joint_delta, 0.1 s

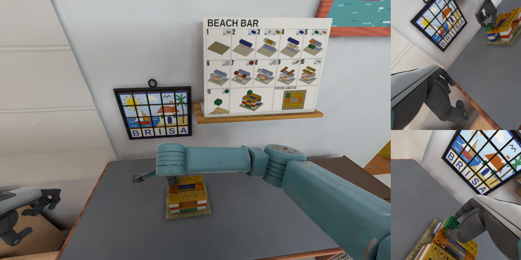R joints 77 18 -78 107 33 -100 87, 511 -36 113, 0 1 -100, 99 -16 0, 14, tips 15 26 124, 15 67 125, 6 45 63. L joints 96 84 -92 129 71 -52 27, 440 301 153, 0 0 -100, -91 42 0, 26, tips 16 -18 106, 17 -75 108, 6 -44 74. Torso joints 273. Base. Head -16 34. Camera 167 -24 547, 80 -23 -56, -28 -96 0

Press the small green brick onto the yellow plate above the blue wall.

R501500502498502499498486t502519494i503480494m500500501 L500500500500500500500501t500501500i500500500m500500499 E500500
